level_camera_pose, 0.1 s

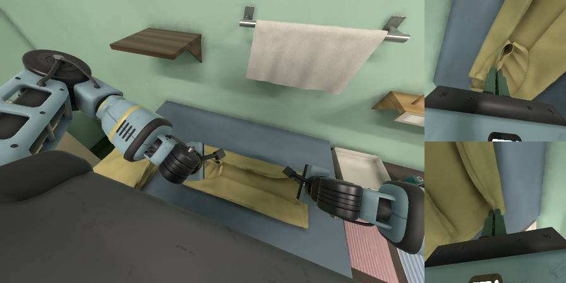R 315 487 213, 19 81 56, 27 -59 76, 2. L -33 456 276, 20 82 54, 2 55 -84, 3. Base. Head 20 52. Camera 525, 0 78 62, 100 0 0
R579622303519581556527441576002 L492614319520582554502555416003 B500500500 E500500

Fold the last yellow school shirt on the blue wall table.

R578623302520579558526439574001 L491617317520580556506556418000 E500499
